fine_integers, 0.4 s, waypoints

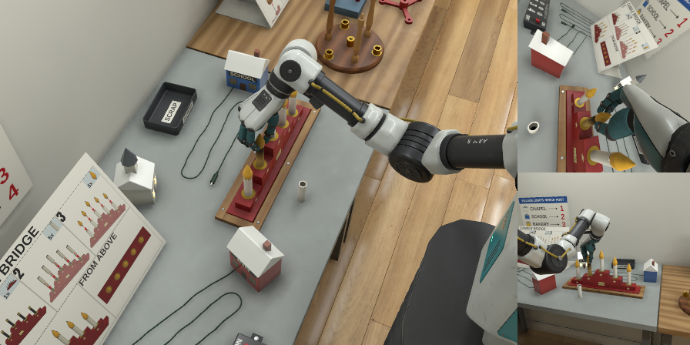R 561 -275 159, 1 -1 -100, 55 83 -1, 14, tips 15 31 125, 23 61 125, 6 60 125, -10 42 57, -22 42 51. Base. Camera 205 518 1236, 24 -53 -81, -91 -41 0
56139,-27475,15885,9057,29960,-155,1431,1487,3122,12457,2337,6063,12475,553,6042,12482,-984,4172,5672,-2173,4171,5121,0,0,0

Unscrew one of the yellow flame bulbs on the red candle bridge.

56174,-27316,15911,-642,31385,-59,45,1525,3932,12255,2286,5770,12387,558,5740,12382,-1064,4240,5605,-2143,4174,5109,2,6,3
